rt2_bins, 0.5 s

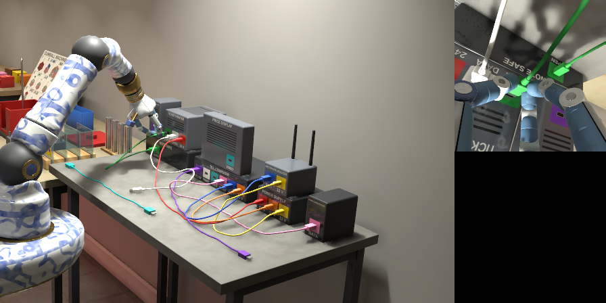R 628 314 117, 53 6 -84, -6 100 4, 6, tips 0 -23 145, 4 2 145, -6 2 147. Base. Camera -424 -1419 653, 59 75 -28, 80 -60 6

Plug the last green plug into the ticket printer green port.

0 137 128 128 128 128 128 197 128 128 128 128 128 128 128 128 128 128 128 128
